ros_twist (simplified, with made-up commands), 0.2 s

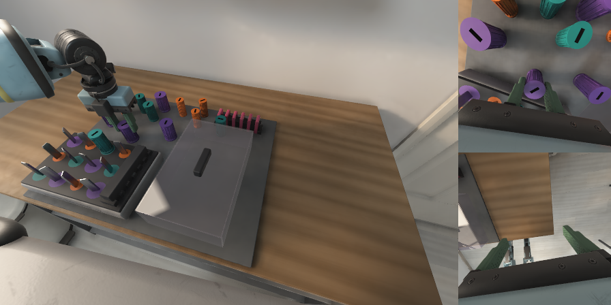R 411 -282 1083, 0 0 -100, 0 -100 0, 110. L 537 385 839, 0 0 -100, 14 -99 0, 37. Base. Head 11 52. Camera 213 15 1221, 60 12 -79, 20 -98 0

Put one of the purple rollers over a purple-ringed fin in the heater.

right_twist: {linear: {x: 0.000, y: 0.000, z: 0.000}, angular: {x: 0.00, y: 0.00, z: 0.00}}
right_gripper: {position: 0.110}
left_twist: {linear: {x: -0.001, y: -0.001, z: 0.039}, angular: {x: 0.00, y: 0.00, z: 0.00}}
left_gripper: {position: 0.000}
cmd_vel: {linear: {x: 0.000, y: 0.000}, angular: {z: 0.00}}
head: {pan: 0.00, tilt: 0.00}
